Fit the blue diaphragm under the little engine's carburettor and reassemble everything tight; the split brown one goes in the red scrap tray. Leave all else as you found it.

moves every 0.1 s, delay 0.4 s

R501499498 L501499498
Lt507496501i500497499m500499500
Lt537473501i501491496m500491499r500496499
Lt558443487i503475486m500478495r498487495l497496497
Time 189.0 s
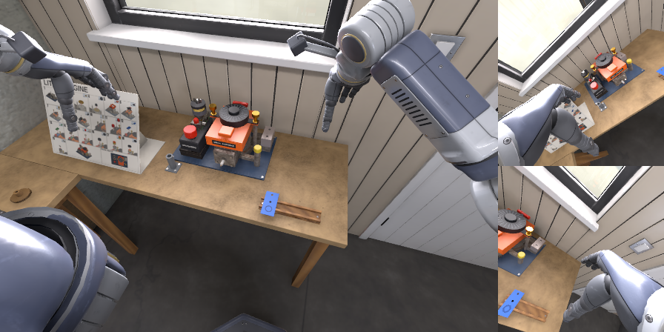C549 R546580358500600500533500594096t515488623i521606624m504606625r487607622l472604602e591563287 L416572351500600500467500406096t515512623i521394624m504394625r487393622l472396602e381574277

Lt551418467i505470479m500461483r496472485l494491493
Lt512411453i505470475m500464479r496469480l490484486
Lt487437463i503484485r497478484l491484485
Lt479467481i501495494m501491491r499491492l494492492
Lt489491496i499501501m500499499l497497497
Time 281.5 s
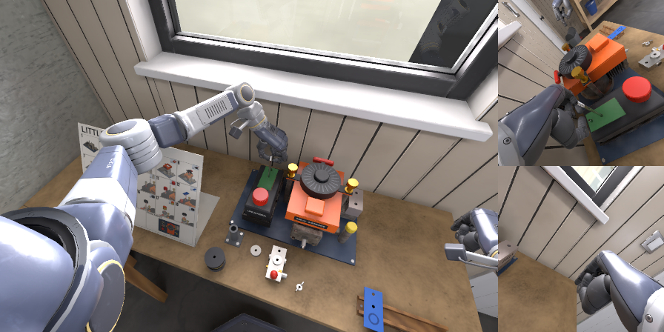C549 R621626305519591536540459582000t521544580i517548625m506544574r490540566l478538560e610587186 L518638371500600500406500534000t517464607i519446608m506456574r490460566l479461560e440580330

L499505499t498518503i497480502
L499505499500501500500t498513502i498488501
L499505499t499506501i499495501
L499505499
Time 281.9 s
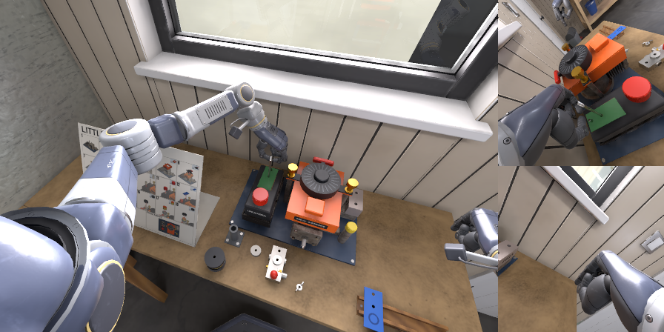C549 R621626305519591536540459582000t521544580i517548625m506544574r490540566l478538560e610587186 L518639371500600500406500534008t517469606i518437608m506456575r490460566l479461560e440580330

L499505499
L499505499500501500500
L499505499
L500505499
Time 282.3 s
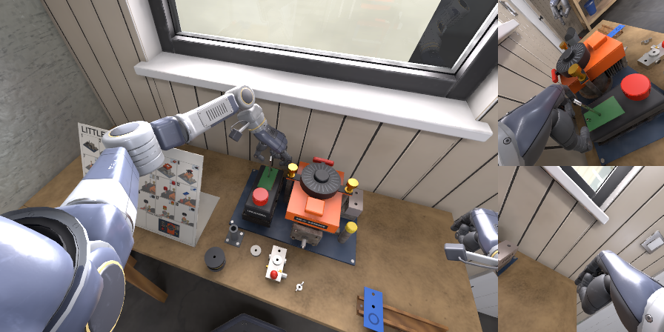C549 R621626305519591536540459582000t521544580i517548625m506544574r490540566l478538560e610587186 L518641371500600500406500535032t516485608i516421609m506456575r490460566l479461560e441582329

L499505499
L499505499
L498505499500501500500
L499505499
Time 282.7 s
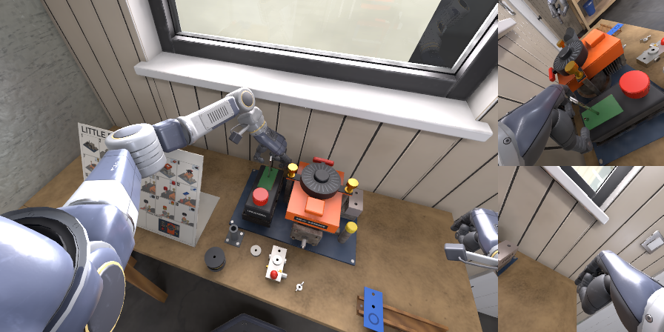C549 R621626305519591536540459582000t521544580i517548625m506544574r490540566l478538560e610587186 L518644371500600500407500536032t516485608i516421609m506456575r490460566l479461560e442583329

L499504499
L499504499
L499506499
L499507499
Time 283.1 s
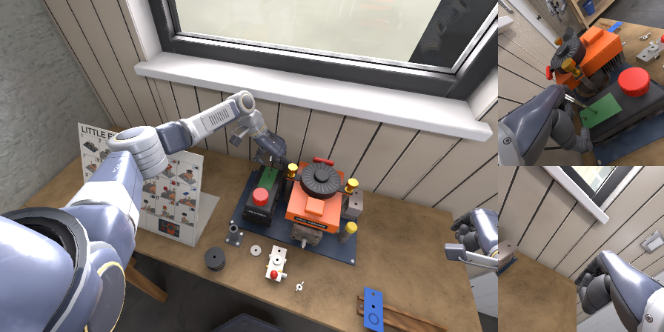C549 R621626305519591536540459582000t521544580i517548625m506544574r490540566l478538560e610587186 L518646371500600500407500537032t516485608i516421609m506456575r490460566l479461560e443584329

L499508499
L500510499
L500507499
hold
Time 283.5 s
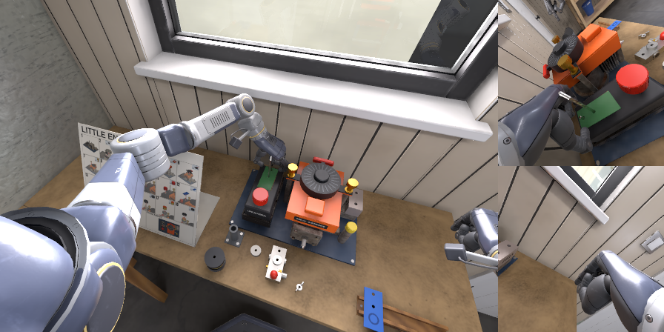C549 R621626305519591536540459582000t521544580i517548625m506544574r490540566l478538560e610587186 L518649371500600500407500537032t516485608i516421609m506456575r490460566l479461560e444585328

hold
L498499499
hold
L499500499
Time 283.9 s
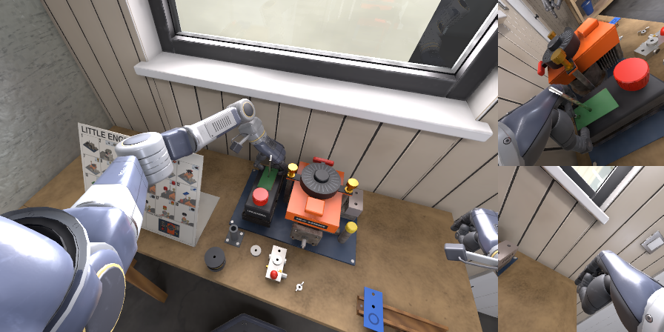C549 R621626305519591536540459582000t521544580i517548625m506544574r490540566l478538560e610587186 L518652371500600500407500537032t516485608i516421609m506456575r490460566l479461560e445587328

hold
hold
L499500499
hold
hold
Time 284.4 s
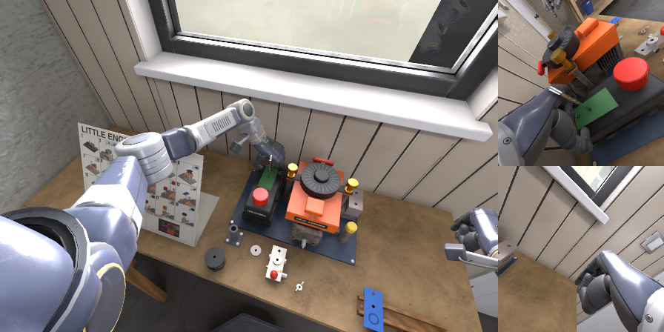C549 R621626305519591536540459582000t521544580i517548625m506544574r490540566l478538560e610587186 L518652371500600500407500537032t516485608i516421609m506456575r490460566l479461560e445587328

hold
hold
L499500499
hold
L499500499
L499501499
L499500499500501500500
L499500499
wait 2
Lt501495498i501505499
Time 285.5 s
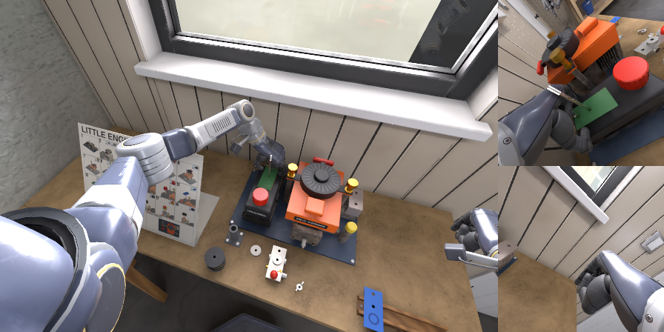C549 R621626305519591536540459582000t521544580i517548625m506544574r490540566l478538560e610587187 L518653371500600500407500537032t516485608i516421609m506456575r490460566l479461560e445587328

hold
L499501499
Lt500495500i500503500
Lt500499500i500502499
Lt500497499i501505498m500500498r500500498l500500499
Lm500500497r500500497l500500498
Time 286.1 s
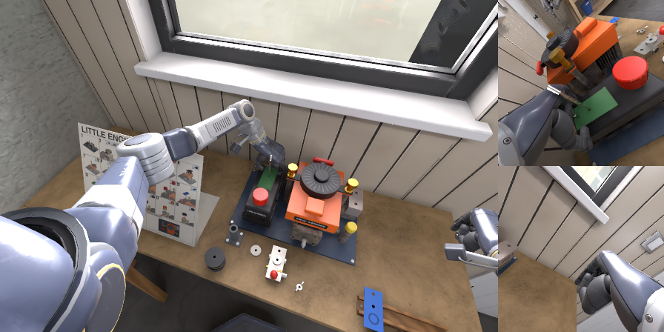C549 R621626305519591536540459582000t521544580i517548625m506544574r490540566l478538560e610587186 L518653371500600500407500538026t517481606i516425608m506456574r490460566l479461560e445587328

Lt500496499m500500497l500500497
L499501499m500500497r500500497
Lt500495499i500506499m500500497l501499498
Lt500494499m500500497r500499498l501499498
hold
